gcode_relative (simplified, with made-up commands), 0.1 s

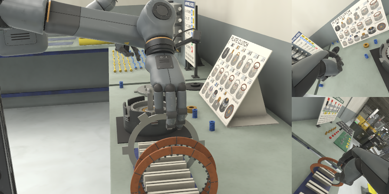R 331 -717 224, 0 1 -100, -22 -98 -1, 20, tips 17 29 123, 25 65 125, 6 65 125, -13 40 67. L 423 42 204, 0 0 -100, -97 -23 0, 0, tips 35 -78 95, 30 -110 121, 6 -40 65, -13 -38 59. Base. Camera 66 -1381 493, 29 91 -29, 95 -31 -4

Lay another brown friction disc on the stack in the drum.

T1 G91 G1 X0.2 Y-0.8 Z-0.9 A0.0 B0.0 C0.0 S20.1
